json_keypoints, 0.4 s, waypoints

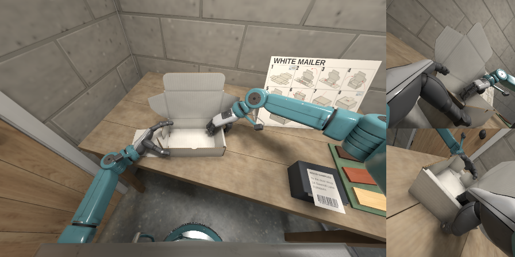R 529 -115 25, 10 0 -99, -1 100 0, 29, tips 16 27 124, 21 71 125, 4 71 125. L 470 94 69, 0 -100 -4, -98 1 -19, 96, tips 16 17 120, 22 -111 121, 10 -114 122. Base. Head 0 52. Camera 156 0 521, 62 0 -78, 0 -100 0
{"right": {"points": [516.9, -115.0, 144.2, 529.2, -139.2, 24.8, 528.6, -90.3, 24.9], "thumb": [15.9, 27.3, 123.5], "index": [21.0, 71.4, 124.6], "middle": [4.5, 71.0, 125.2]}, "left": {"points": [470.8, 214.1, 73.6, 413.2, 94.9, 57.7, 527.2, 93.5, 79.6], "thumb": [15.7, 17.0, 120.2], "index": [21.7, -110.7, 121.3], "middle": [10.2, -113.8, 121.7]}, "base": [0.0, 0.0, 0.000], "head": [0.000, 0.899]}

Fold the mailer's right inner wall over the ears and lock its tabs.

{"right": {"points": [519.9, -115.1, 138.8, 530.0, -127.7, 19.2, 529.7, -101.7, 19.2], "thumb": [16.0, 34.5, 121.8], "index": [21.0, 64.7, 123.7], "middle": [4.5, 66.4, 124.2]}, "left": {"points": [471.2, 214.4, 66.1, 413.3, 95.1, 53.3, 527.9, 93.9, 71.0], "thumb": [15.3, 17.0, 120.7], "index": [21.1, -110.0, 121.5], "middle": [3.9, -111.8, 122.6]}, "base": [-0.1, 0.1, 0.000], "head": [0.002, 0.898]}
